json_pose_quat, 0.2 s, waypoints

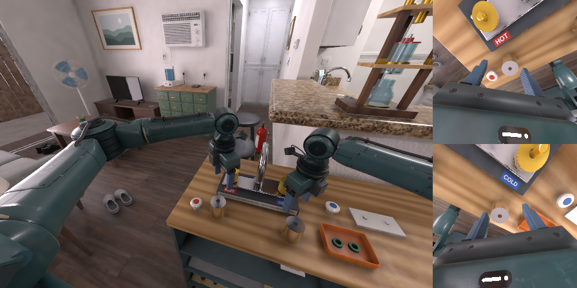R 479 -105 109, 0 1 -100, 72 -70 0, 72. L 485 126 133, 1 0 -100, -70 -72 0, 72. Base. Camera 115 29 496, 81 27 -51, 32 -95 0
{"right": {"position": [0.479, -0.105, 0.109], "rotation": [0.003, -0.922, -0.388, -0.002], "gripper": 0.072}, "left": {"position": [0.485, 0.126, 0.133], "rotation": [0.001, -0.926, 0.377, -0.004], "gripper": 0.072}, "base": [0.000, 0.000, 0.000]}

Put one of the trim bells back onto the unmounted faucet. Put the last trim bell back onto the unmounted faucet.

{"right": {"position": [0.453, -0.109, 0.094], "rotation": [0.005, -0.924, -0.383, 0.000]}, "left": {"position": [0.454, 0.126, 0.103], "rotation": [-0.001, -0.920, 0.392, 0.001]}}
